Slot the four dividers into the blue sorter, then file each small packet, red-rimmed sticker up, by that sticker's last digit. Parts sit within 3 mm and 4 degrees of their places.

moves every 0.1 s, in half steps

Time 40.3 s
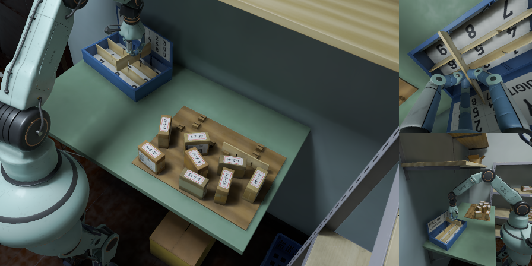C550 R455731537498600503522497598000t500494645i509506646m494503645e426623466

R500522497503496500500
R501518499
R499514499
R497510497
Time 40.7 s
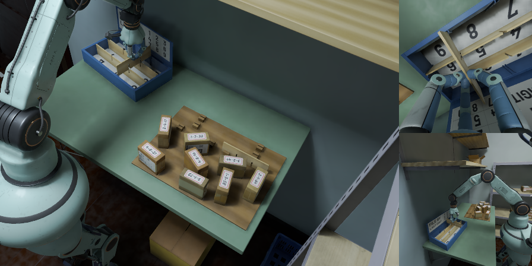C550 R455735536498600504520496598000t500494645i509506646m494503645e427624467

R497508497
R500510500499500501500
R503514503497500503500
R504520504496500504500
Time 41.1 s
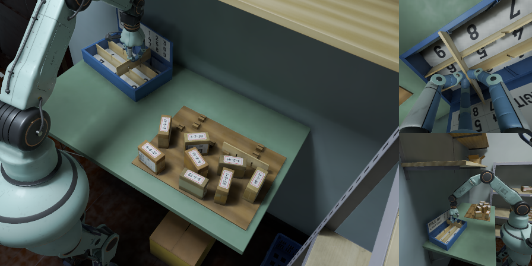C550 R455738536497600503520497598000t500494645i509506646m494503645e428626468

R503528503
R501534501
R500536500
R500532500
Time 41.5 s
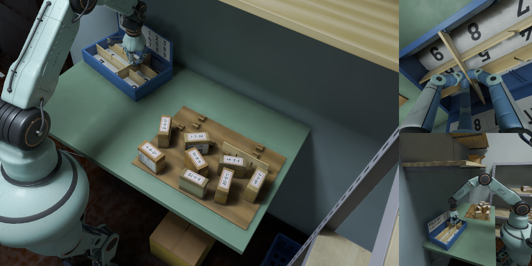C550 R455745537496600502520499598000t500494645i509506646m494503645e429630471

R500524500
R500514500
R500506500
hold
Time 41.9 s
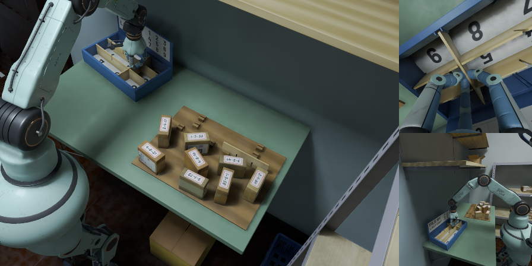C550 R455748537496600502520499598000t500494645i509506646m494503645e430632472

hold
R500500500
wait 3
Rt500509496i488492493m511494493
Rt500501499i498499499m502499499
Rt500498500i501501500m499501500
Rt500496500i503502500m497502500
Rt500494500i504502500m495504500
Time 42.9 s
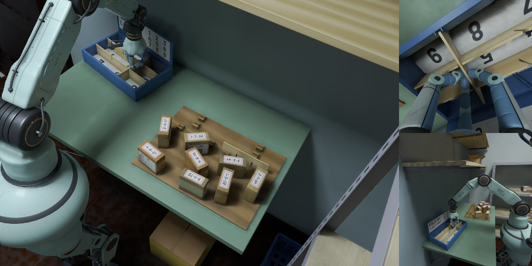C550 R455748536496600502520499598006t500490646i512508647m492504646e430631472

Rt500494500i504502499m494504500
Ri502500500
Rt500498501i500499500m497502501
R500496500
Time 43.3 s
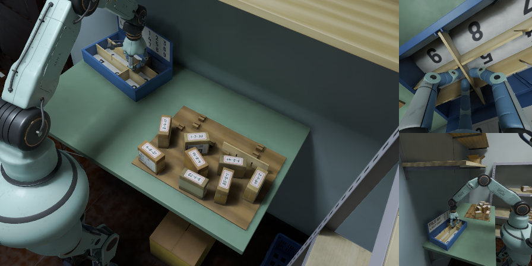C550 R455748536496600502520499598014t500485646i514508646m488507645e430631472

R500484500
R506470494
R519456482500502500500
R535456464500508500500
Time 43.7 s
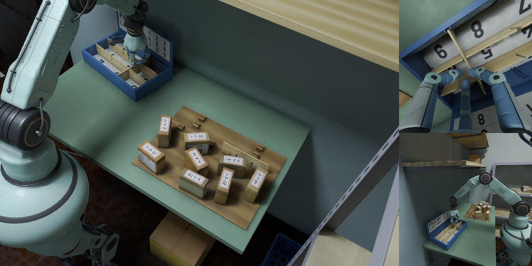C550 R458740534496600502521499598015t500485647i514508647m487508647e430628469

R553468446500518500500
R569482430497526500500
R573490426497528500500
R573494426499530499500
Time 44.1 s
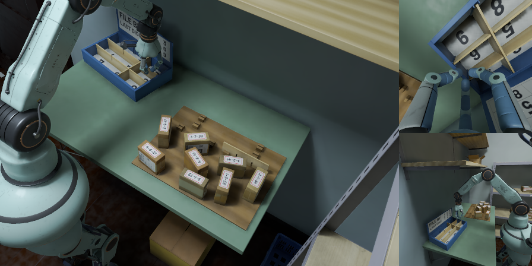C550 R473737519496600502540499592015t500485647i514508646m487508647e435622460

R573496429499530499500
R572496428497530500500
R575498425497530500500
R573498426499530499500
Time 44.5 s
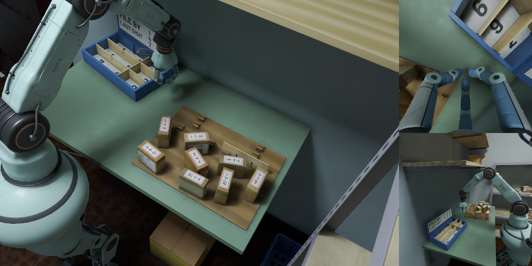C550 R489736503497600502560500580015t500485647i514508646m487508647e441620453

R573498426499530499500
R572498428497530497500
R576498426497530497500
R575498428499530499500
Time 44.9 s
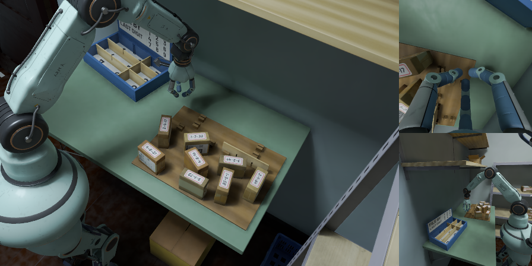C550 R505735486498600502576500565015t500485647i514508646m487508647e448620445

R573498426499530499500
R572500428499530499500
R576500426499530499500
R575498428499530499500
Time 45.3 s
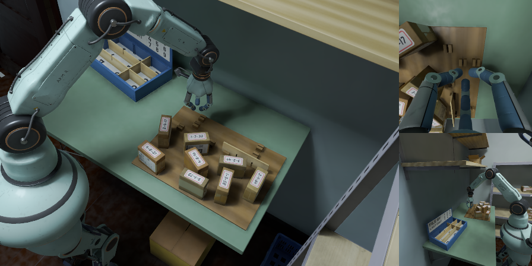C550 R521735470499600502589500546015t500485647i514508646m487508647e456622439

R573498426499530499500
R573498426500532497500
R575498425500532497500
R575500428499530499500
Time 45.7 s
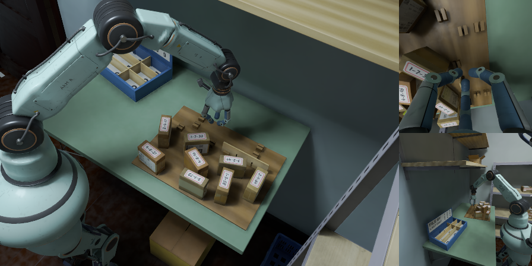C550 R537735454500600502597499524015t500485647i514508646m487508647e464626431

R575500428500530500500
R575500428501530499500
R570502429500526497500
R565504435499522499500
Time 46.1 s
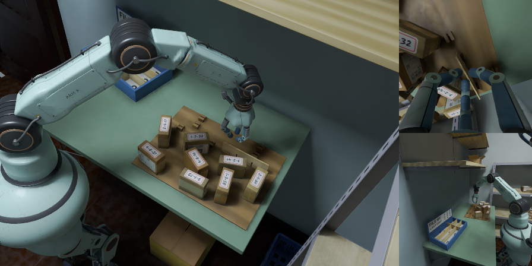C550 R553735438501600502600499503015t500485647i514508646m487508647e473635424

R555506447499516499500
R542508460499510499500
R524510476
R513510487
